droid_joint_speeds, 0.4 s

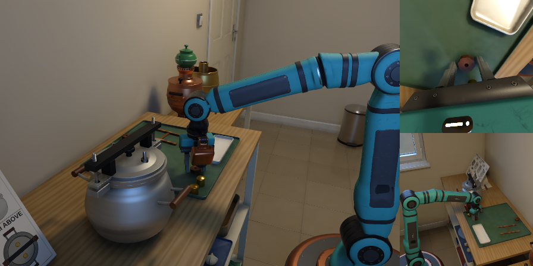R joints -5 2 109 0 68 -112, 657 55 25, 0 1 -100, -89 -46 0, 48. Camera 414 994 601, 22 -88 -42, -97 -26 4

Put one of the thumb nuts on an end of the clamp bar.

[0.00, 0.00, 0.00, 0.00, 0.00, 0.00, 0.57]
